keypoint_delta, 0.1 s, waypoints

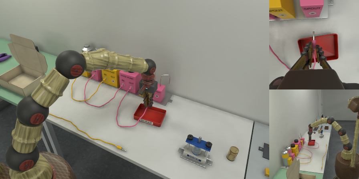R 82 873 946, 6 100 8, 87 -1 -49, 12. Base. Camera 954, 0 63 78, 100 0 0

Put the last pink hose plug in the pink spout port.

R518510523505501495485502508 B500500500
